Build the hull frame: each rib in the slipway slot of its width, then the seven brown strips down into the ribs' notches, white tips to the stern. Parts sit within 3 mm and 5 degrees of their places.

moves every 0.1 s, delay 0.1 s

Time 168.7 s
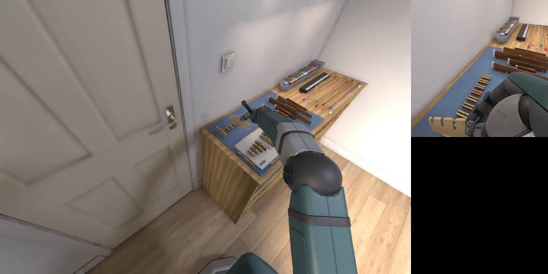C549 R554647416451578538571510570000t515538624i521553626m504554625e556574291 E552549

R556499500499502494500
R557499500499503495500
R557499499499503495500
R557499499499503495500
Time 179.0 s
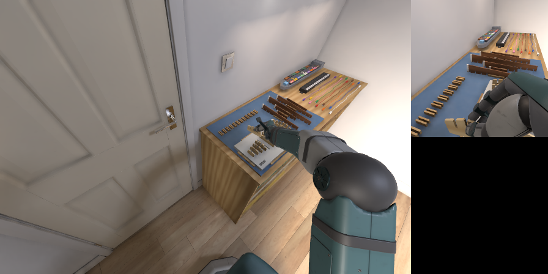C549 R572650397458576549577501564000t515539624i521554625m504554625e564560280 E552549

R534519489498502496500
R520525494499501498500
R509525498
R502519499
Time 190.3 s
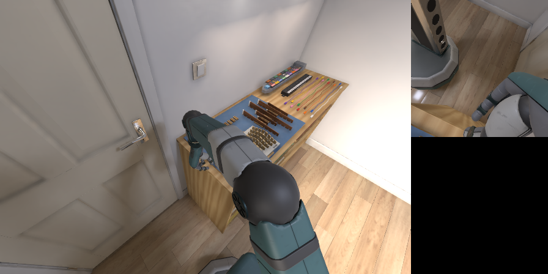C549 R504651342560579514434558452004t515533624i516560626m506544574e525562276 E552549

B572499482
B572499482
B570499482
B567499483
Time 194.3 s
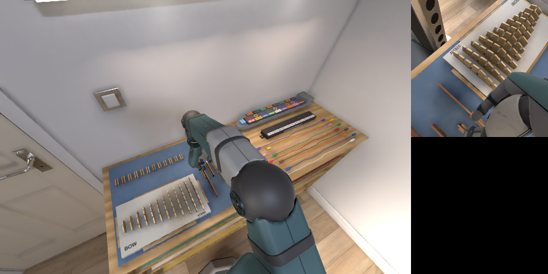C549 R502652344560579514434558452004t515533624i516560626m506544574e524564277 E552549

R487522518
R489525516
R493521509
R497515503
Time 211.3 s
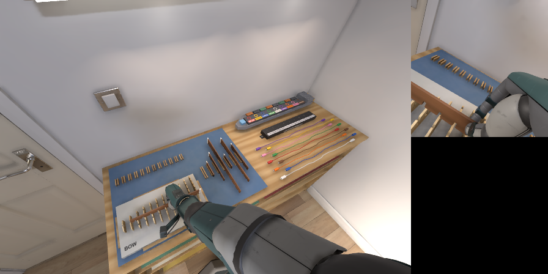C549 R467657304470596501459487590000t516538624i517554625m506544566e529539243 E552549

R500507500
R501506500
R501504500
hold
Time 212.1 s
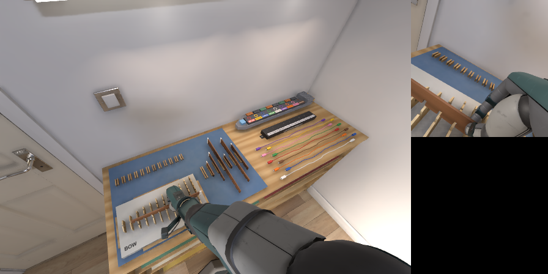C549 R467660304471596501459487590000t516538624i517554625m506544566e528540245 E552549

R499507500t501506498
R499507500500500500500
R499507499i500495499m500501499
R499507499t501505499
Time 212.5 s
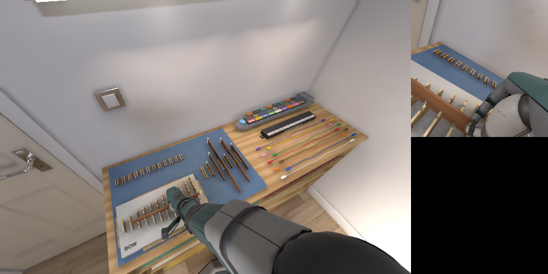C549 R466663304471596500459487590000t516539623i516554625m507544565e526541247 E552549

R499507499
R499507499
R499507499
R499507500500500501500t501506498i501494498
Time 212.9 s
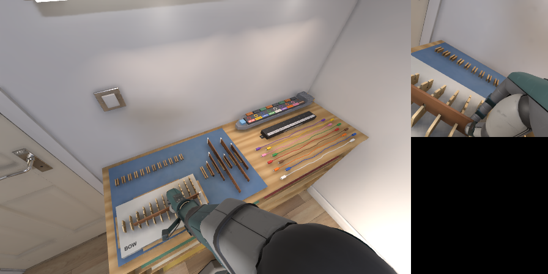C549 R466666304471596500458487590000t516539624i516554626m506545565e524543248 E552549

R500506500
R500506499
R500506499
R500505500500500500500
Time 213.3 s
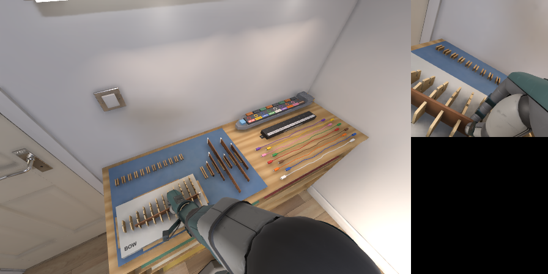C549 R466669303470595500459487590000t516539624i516554626m506545565e522544250 E552549

hold
hold
hold
Rt501503499i501497499
Rt500499500i500499500
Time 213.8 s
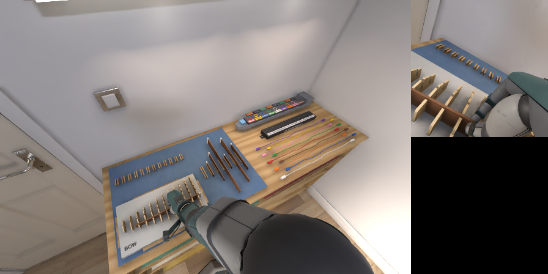C549 R466669304470595500459487590000t516539624i516554626m506545565e522544251 E552549

R500499500t500498500i500502500
R500498500t500496500i499504500
R500495500t500494500i499507499m500500502
R500490500m500498504
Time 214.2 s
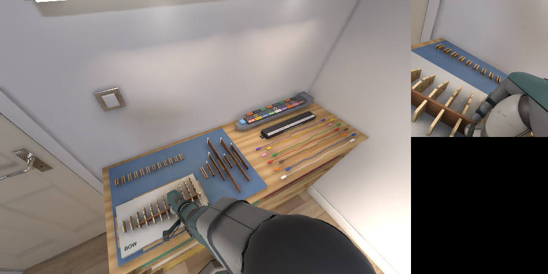C549 R466669304470595500459487590001t516535624i516557626m507545565e523544250 E552549

R500481500t500498501m500499503
R501473501500499499500i500501500m500498505
R505472509501496493500
R510477518502491486500m500499504
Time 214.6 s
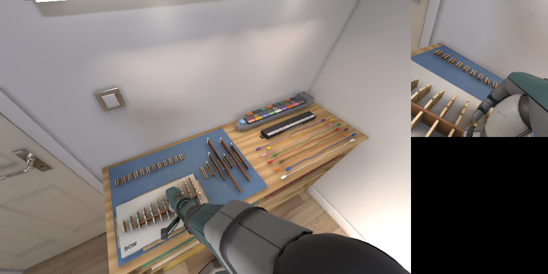C549 R466661304472596500458487590004t516533625i516561625m507543570e526541246 E552549

R513487525502487480500
R515495529500484477500m500500502
R516500531499482476500m500501502
R517501531497480476500
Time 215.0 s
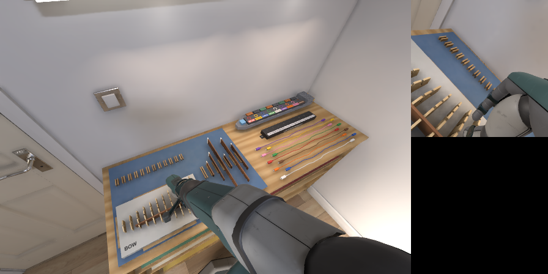C549 R473656316504600499437503577003t516533625i516561625m507542573e530540247 E552549

R517501530496478477500
R517500530495476478500
R518501530494475480500
R518501530492475482500
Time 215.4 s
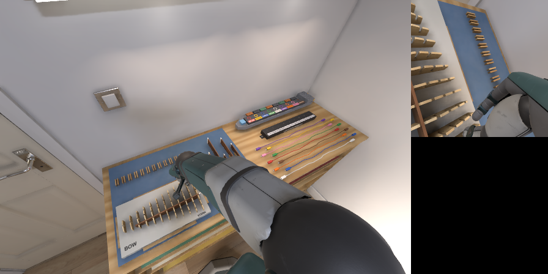C549 R481656328535594500420530552004t516533625i516561625m507543574e527546257 E552549

R519502530492475484500
R519502529491474486500
R519501529491473488500
R519501529491473490500
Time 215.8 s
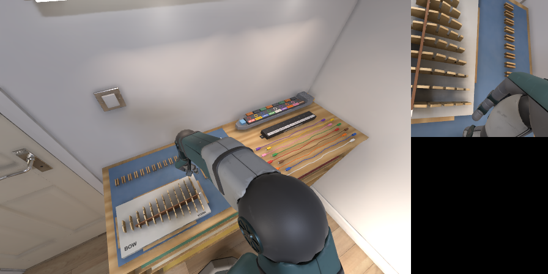C549 R488657339552585504416550521004t516533625i516561625m507543574e524553266 E552549

R520501529492474492500
R520501528492475494500
R519502527492476495500
R518505525493478497500
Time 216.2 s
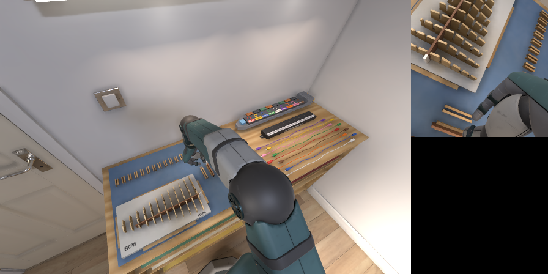C549 R496657352558580515421560484004t516533625i516561625m507543574e523563276 E552549

R515510521495482498500
R512514516496486499500
R507515509498492500500
R502513504
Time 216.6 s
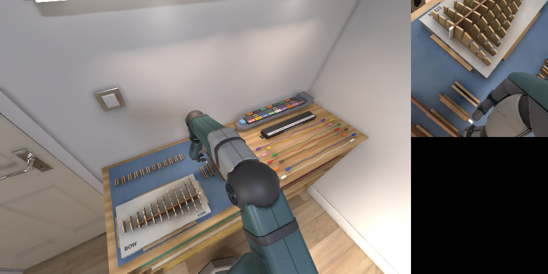C549 R502661360556580523430560462004t516533625i516561625m507543574e524573284 E552549

R500507500500499500500
hold
R500500500
hold
R500500501
R500504504
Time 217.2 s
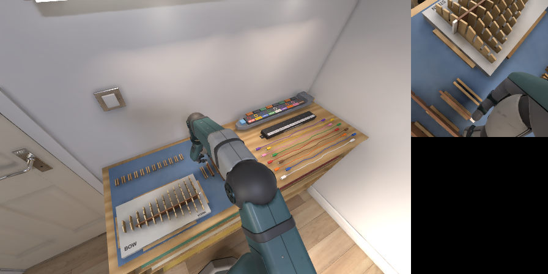C549 R502664361555580523430560460004t516533625i516561625m507543574e524576286 E552549

R500508508
R499512513
R499515516
R501519511
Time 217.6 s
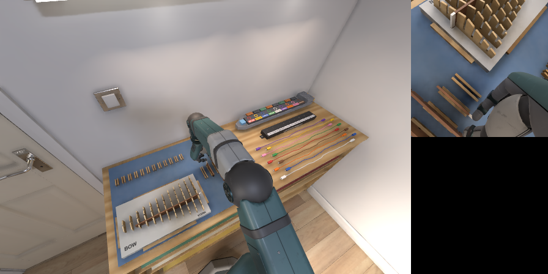C549 R501668365555580523430560460004t516533625i516561625m507543574e523584289 E552549

R503520502
R507513489
R510504480
R512499475
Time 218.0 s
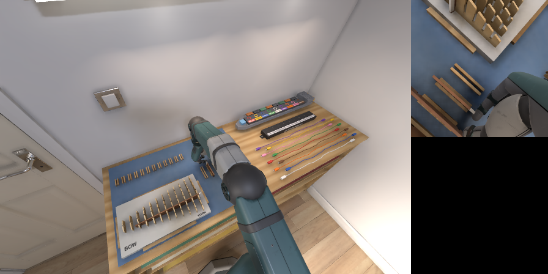C549 R503674364555580523430560460004t516533625i516561625m507543574e524582289 E552549

R513499474
R512500475
R511500477
R510499480
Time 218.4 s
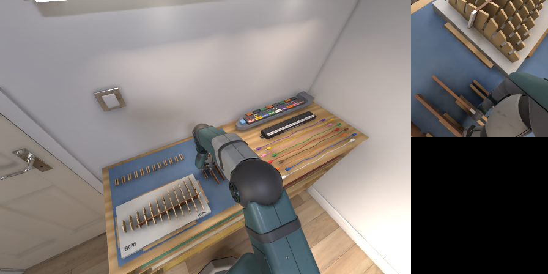C549 R508674355555580524430560460004t516533625i516561625m507543574e526573285 E552549

R508499484
R506499489
R502500493t499499499i499501500
R495500494
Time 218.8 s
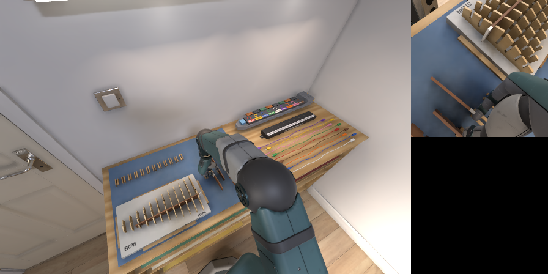C549 R511674348555580524430560460004t516533625i516561625m507543574e528567281 E552549

R489500493i500501500
R492500491t500499500
R501500489
R508500486
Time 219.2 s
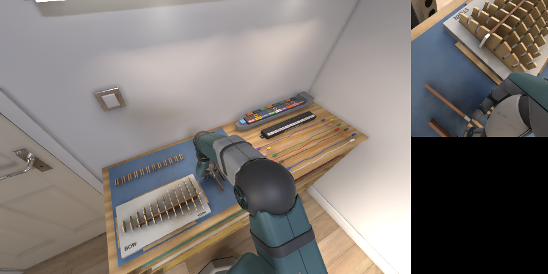C549 R509674345555580523430560460005t515532624i516561625m507543574e527565279 E552549

R510500485
R508502487
R506504492
R504505496
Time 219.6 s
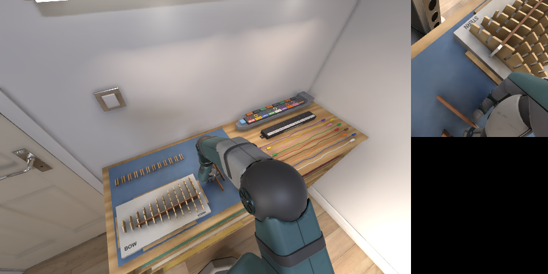C549 R512674340555580524430560460006t515532624i516562625m507543574e528562277 E552549

R502505499t500504500i500496500
hold
R500502500t500504500
Rt500504500i501496500
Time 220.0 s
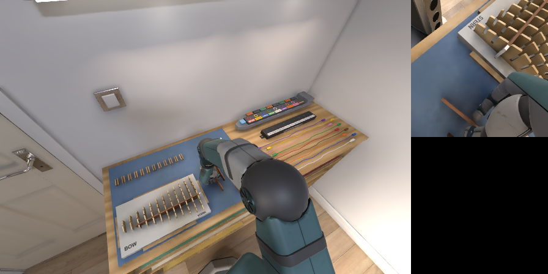C549 R513676339555580523430560460001t515535624i516558625m507543574e528562277 E552549

R500502500t500504500i501496500
R500501500t500504500
Rt500504500i500496500
Rt500501500i500499500
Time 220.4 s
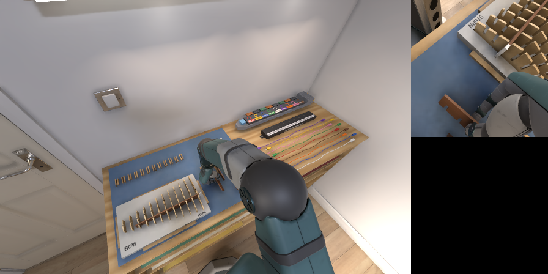C549 R513677339555580523430560460000t515538624i517555625m507543574e528562278 E552549

Rt500502499i500496499m500500498
Rm500500497
R500498500t501505499i501495499m500500497
R500495500m500500497
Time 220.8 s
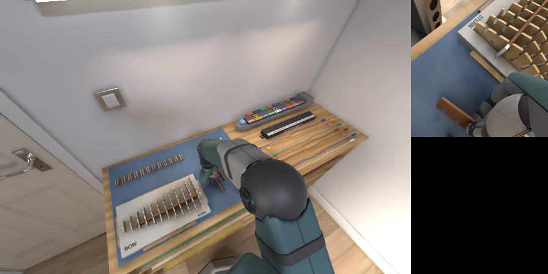C549 R513677339555580523430560460000t515538624i516554626m507543572e528562277 E552549

R500491500m500500497
R500486499
R500477499
R500468500501501500500
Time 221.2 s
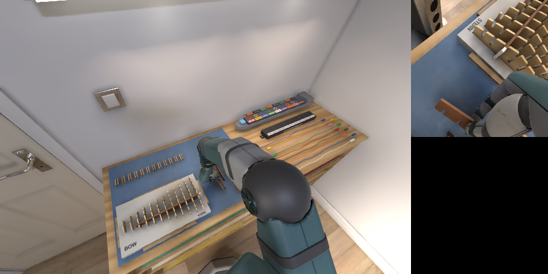C549 R513672339555580523430560460000t515539625i517554626m507543569e529559275 E552549

R497459500502505500500
R493457500503510501500
R487470499505517502500
R484487499507523503500
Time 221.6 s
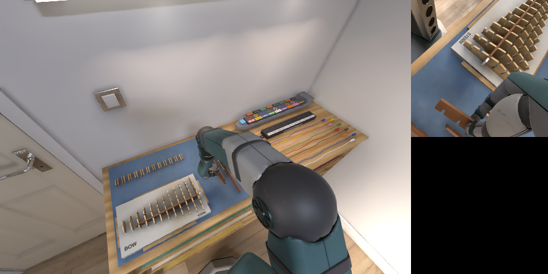C549 R511656339556580521426560470000t515539625i517554626m507543569e531553269 E552549

R482497500508526505500
R482499500509526506500
R483499499510526508500
R483499498510526509500
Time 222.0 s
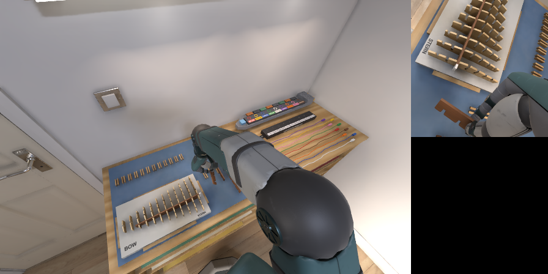C549 R504655338556582510417556505000t515539625i517554626m507543569e530550265 E552549

R483499498509526510500
R483499499509526512500
R483499499509526513500
R484499498508526515500
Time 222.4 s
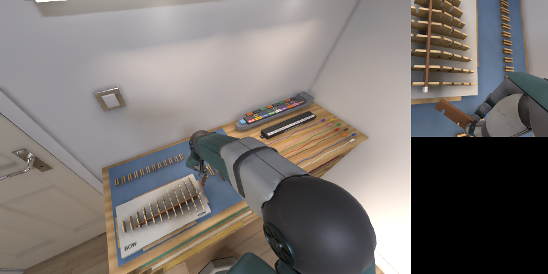C549 R496655337545589502419540543000t515539625i517554626m507543569e531547260 E552549

R484499497507525516500
R484499497507524517500
R484499497506523517500
R485500498505522518500
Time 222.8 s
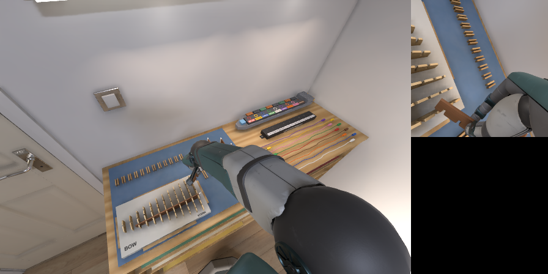C549 R490655336526597498431520569000t515539625i517554626m507543569e531545257 E552549

R486502498504520518500
R487504498503517516500
R490510498502513513500
R493515498501509509500
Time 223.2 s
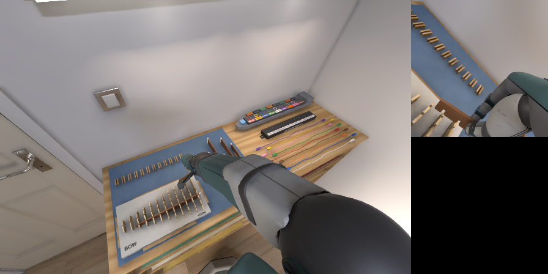C549 R483656336499600500453499588000t515539625i517554626m507543569e531544256 E552549

R497515499
R499512500
R500506500500500500500
hold
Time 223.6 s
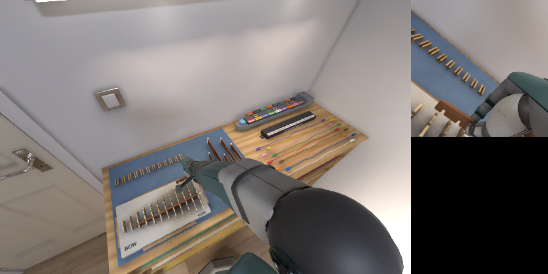C549 R481661335493600501458497591000t515539625i517554626m507543569e529546258 E552549

hold
R501501499
hold
R501502500501501501500
R501502500502501502500
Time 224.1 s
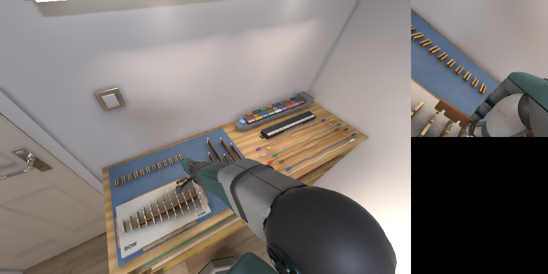C549 R481662335493600501458497591000t515539625i517554626m507543569e529546258 E552549

R501503500
R501503500501500501500
R501503500
R501504500
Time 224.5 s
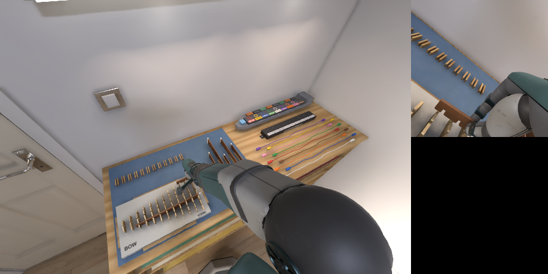C549 R481663335491600503459494591000t515539625i517554626m507543569e529546259 E552549

R500505500
R500506500
R500506500
R500505500
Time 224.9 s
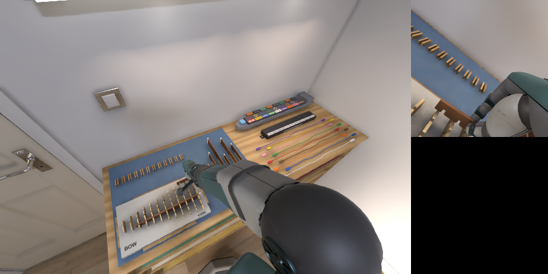C549 R481665335491600503459494591000t515539625i517554626m507543569e529547260 E552549

R500503500
hold
hold
R501503499t501506498i501494498
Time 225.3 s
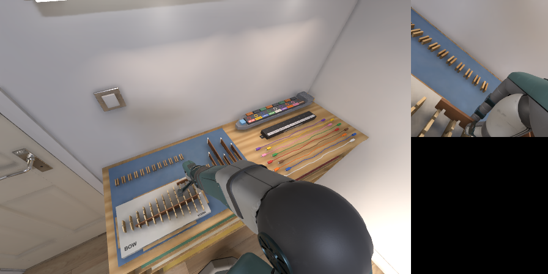C549 R481666336491600503459494591000t515539625i517554626m507543569e528548261 E552549

R501505499t501507497i501493497m500501498
R501507499500500501500t501507498i501492497
R500508499t501505499m500500497
R499507499t501503499m500500498
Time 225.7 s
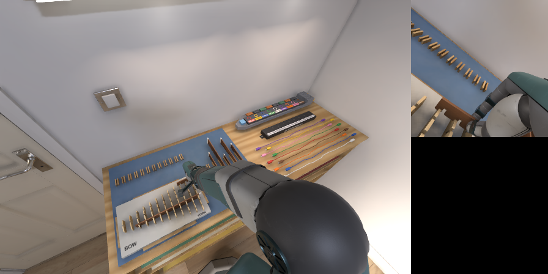C549 R481667336491599504460493591000t515542624i517555626m507544567e528548261 E552549

R498507498499500500500m500500498
R497508498
R497508498
R498510498
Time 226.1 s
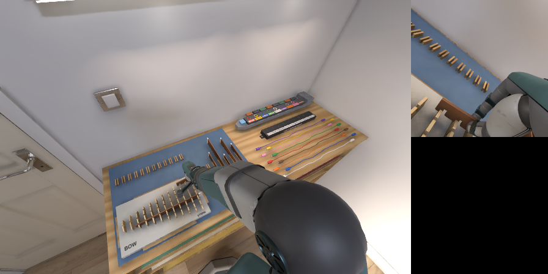C549 R480667336490599503459493591000t515542623i516555626m507544565e527548261 E552549

R499512499
R499514499t501504499
R499516499
R499516499
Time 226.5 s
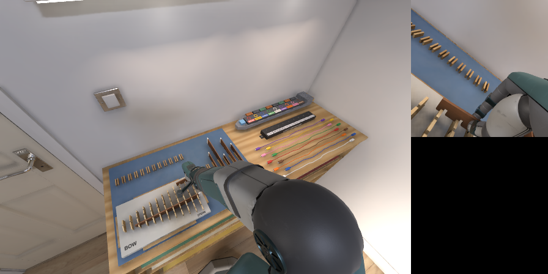C549 R480668336490599504459492591000t515543622i516556626m507544565e527549262 E552549

hold
hold
hold
hold
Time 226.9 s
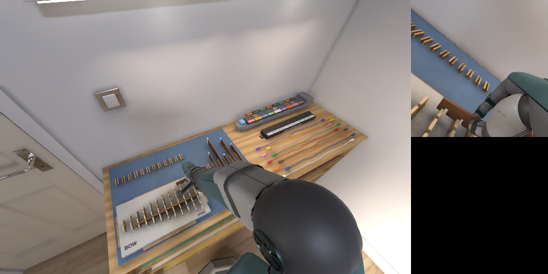C549 R480668336490599504459492591000t514544622i516556626m507544565e527549263 E552549

hold
hold
hold
hold
Ri501491497
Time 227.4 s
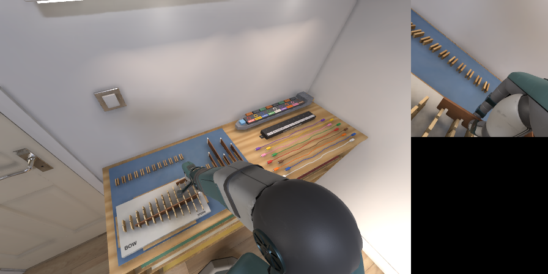C549 R480668336490599504459492591000t515544622i516557626m507544565e527549263 E552549

R499514500t500501500i500496499
Rt500499500i500501500
R499512500t500497501i500502500
R499509500498500499500t500494501i500504499
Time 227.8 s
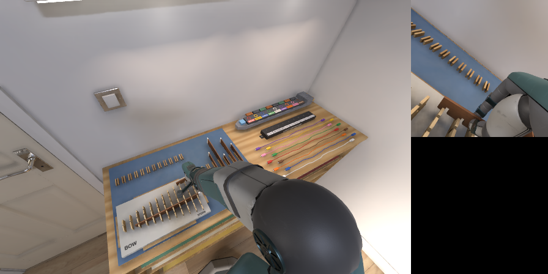C549 R480668336490599504459492591000t515545621i516559627m507544565e527549262 E552549

R498503501498499498500
R497494501497497497500t500493502
R496484500497496495500t500493502
R497482500497497496500
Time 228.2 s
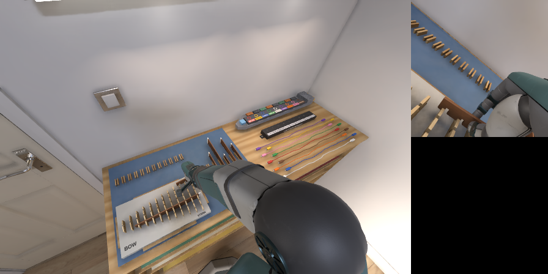C549 R480665335495600500456497590000t514539622i516562626m507544565e528547260 E552549

R498487499498498498500t501497501m500499503
Rt501497502m500498504
R499498500t501497502i500499500m500499507
Rt500497501
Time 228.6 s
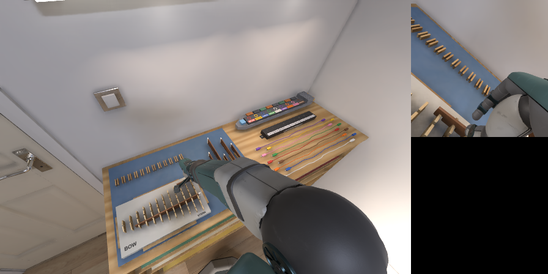C549 R480662335497600498455500589002t515535624i516562626m507542569e529546258 E552549

Rm499501504
R500501500
R501503501t500499500m500500502
R501507501500500499500m500500502
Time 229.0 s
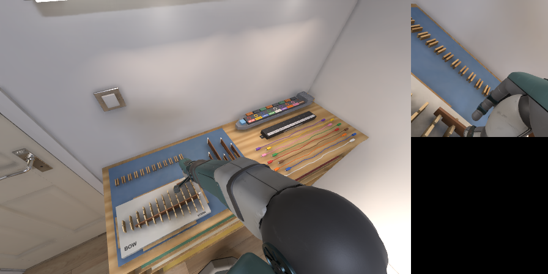C549 R480662335496600498455500589004t515533624i516561626m506543573e529546258 E552549

R502512502
R502516502
R502513502
R501508501t500504500i500494500
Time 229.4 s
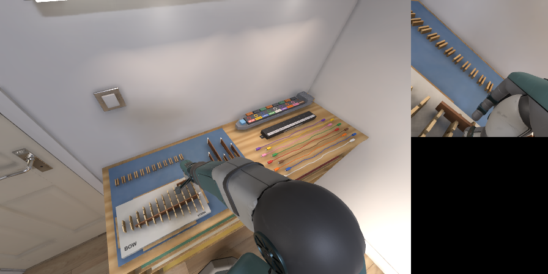C549 R480667336497600498454500589004t515533624i516561626m506543574e527549262 E552549

hold
R500502499t500504500i501493499
R500502500t500504500i501493499
Rt500504500
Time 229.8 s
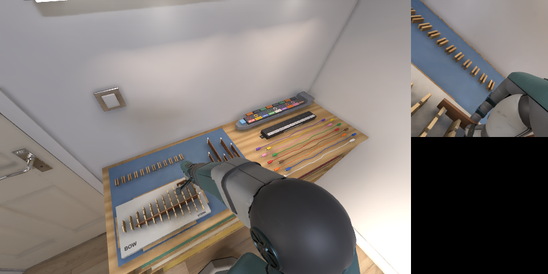C549 R480668336497600498455500589000t515537624i516554626m506543574e527549262 E552549

Rt500501500i500499500
Rt500503499i500497499m500500498
Rm500500497
Rt500505498i501495498m500500497
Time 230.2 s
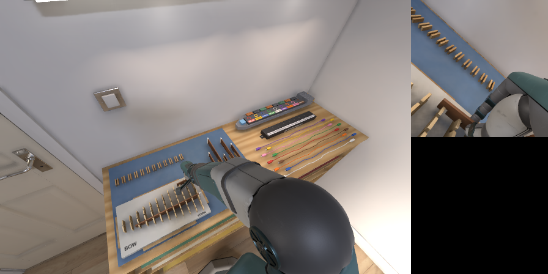C549 R480669336497600498455500589000t515537624i516553626m506543573e527549262 E552549

R500501499t500507498i501494498m500500497
R499502498i501493498m500500497
R498502498t501507498m500500497
R498504498m500500497
